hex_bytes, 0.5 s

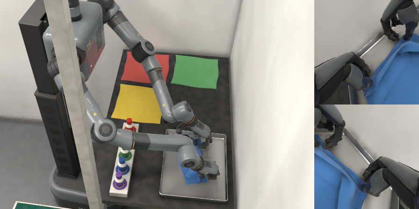R 253 1471 925, 0 100 0, 98 0 19, 20, tips 16 28 123, 25 65 125, 6 65 124, -13 40 67. L 238 1470 1099, -1 100 0, -98 -1 21, 19, tips 17 -29 124, 25 -64 125, 6 -64 125, -13 -40 66. Base. Camera 1492, 2 74 68, 100 -2 0

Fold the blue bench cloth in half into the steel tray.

800800800800800800EF480283B8017F879A8018007B2802800800800800800800800800800FEF7FD7A28027F5882804800863802800800800800800800
